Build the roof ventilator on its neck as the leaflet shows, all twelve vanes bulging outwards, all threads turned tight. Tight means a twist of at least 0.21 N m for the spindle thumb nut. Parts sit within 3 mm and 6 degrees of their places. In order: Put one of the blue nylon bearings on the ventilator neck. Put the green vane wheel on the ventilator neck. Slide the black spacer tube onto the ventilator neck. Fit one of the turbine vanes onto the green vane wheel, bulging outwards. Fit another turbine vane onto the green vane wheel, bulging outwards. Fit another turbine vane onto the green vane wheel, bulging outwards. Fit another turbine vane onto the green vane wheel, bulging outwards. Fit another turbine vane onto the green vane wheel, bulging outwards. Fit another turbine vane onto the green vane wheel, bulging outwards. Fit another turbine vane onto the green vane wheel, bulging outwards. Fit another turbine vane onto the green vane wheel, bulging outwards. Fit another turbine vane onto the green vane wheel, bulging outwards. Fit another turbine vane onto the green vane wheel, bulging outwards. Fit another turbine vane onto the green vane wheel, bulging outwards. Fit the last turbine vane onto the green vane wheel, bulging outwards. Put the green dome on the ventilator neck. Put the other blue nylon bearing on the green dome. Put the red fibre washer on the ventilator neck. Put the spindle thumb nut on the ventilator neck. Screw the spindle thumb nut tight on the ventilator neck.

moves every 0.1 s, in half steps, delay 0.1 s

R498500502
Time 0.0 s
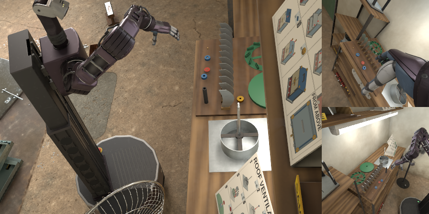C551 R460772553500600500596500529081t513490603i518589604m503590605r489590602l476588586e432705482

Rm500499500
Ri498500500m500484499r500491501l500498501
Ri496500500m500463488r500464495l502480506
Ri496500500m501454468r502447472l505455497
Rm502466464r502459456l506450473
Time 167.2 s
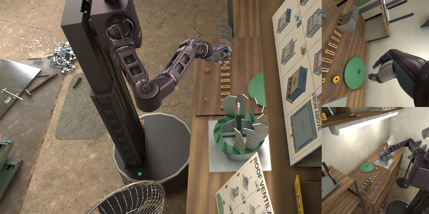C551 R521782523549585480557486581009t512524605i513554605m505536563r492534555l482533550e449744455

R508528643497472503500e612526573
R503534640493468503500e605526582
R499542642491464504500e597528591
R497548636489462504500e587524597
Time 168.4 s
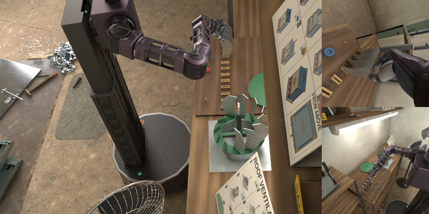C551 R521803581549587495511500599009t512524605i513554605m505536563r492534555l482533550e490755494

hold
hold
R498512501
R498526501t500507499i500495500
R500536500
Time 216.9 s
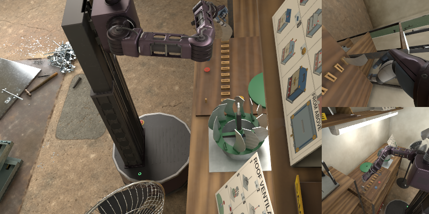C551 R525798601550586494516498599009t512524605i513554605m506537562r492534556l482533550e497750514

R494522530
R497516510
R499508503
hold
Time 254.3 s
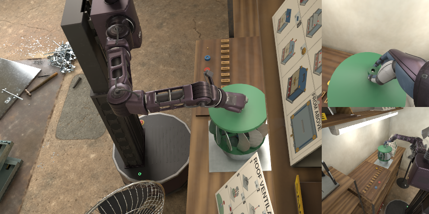C551 R524771458515588545596498473012t513522604i513556605m506538553r492536547l482535543e428739450

hold
R502498506
hold
R500498506
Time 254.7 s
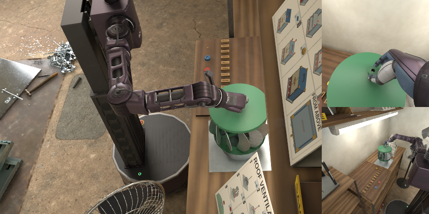C551 R524771458515588545596498473012t513522604i513556605m506538553r492536547l482535543e429739450

R498498505
hold
R498500501
R498500501
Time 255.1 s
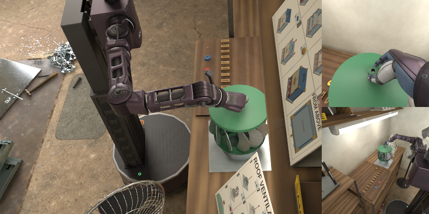C551 R524771459515588545596498473012t513522604i513556605m506538553r492536547l482535543e429739450

hold
hold
R499510503
R499524503
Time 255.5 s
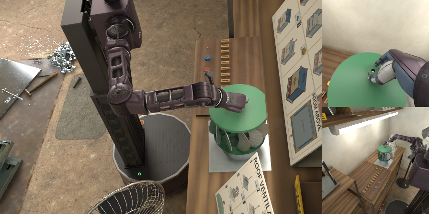C551 R524771458515588545596498473012t513522604i513556605m506538553r492536547l482535543e428739450

R499538503
R499540503
R499532503
R499526503t501510498i501489497
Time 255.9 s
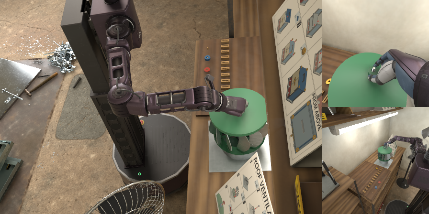C551 R524777458515588545596498473012t513522604i513556605m506538553r492536547l482535543e428740450

R499512503t500503499i500496499
R499504503t500499500i500501500
Rt500497500i500503500
Rt501496500i501505500
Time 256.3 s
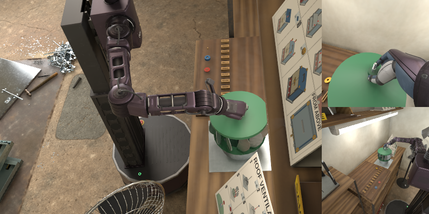C551 R524781458515588545596498473014t512520604i513556605m506538553r492536547l482535543e428740450

Rt500490500i500511500m500499504r500498502l500499501
Rt500493500i500509500m500498506r500497503l500498505
Rm500499506r500499505l500499503
Rm500500505r500500504
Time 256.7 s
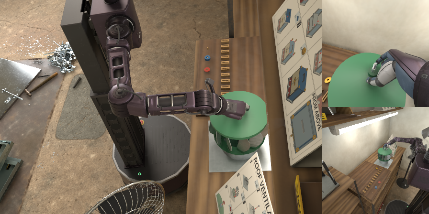C551 R524781458515588545596498473027t513512604i513566605m506536556r492534549l482534545e428740450

Rr500499503l501500501
Rm500500502r500499502
Rr500500502l500500501
Rm500500501l500500501
Rl500500501
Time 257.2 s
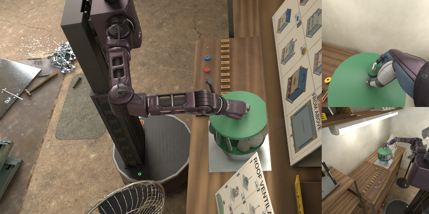C551 R524781458515588545596498473028t513511604i513568605m505536562r492533554l482533548e428740450

Rr500500501l500500501
Rl500500501
Rl500500501
hold
R497490499
R495474491l501500501
R493456494500496500500
R495442510502488499500
